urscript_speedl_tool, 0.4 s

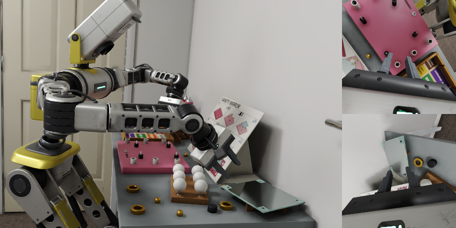R 188 296 866, 64 68 37, -59 73 -34, 36. L -6 310 1409, -27 88 -39, -83 0 56, 36. Base. Camera 430, 2 18 98, 100 -8 0

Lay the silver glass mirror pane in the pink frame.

speedl(in_tool([0.029, 0.030, 0.076, 0.24, 0.00, 0.01]), a=5) # right
rq_move(217) # right
speedl(in_tool([0.000, 0.000, 0.000, 0.00, 0.00, 0.00]), a=5) # left
rq_move(172) # left
set_base([0.000, 0.000, 0.000])
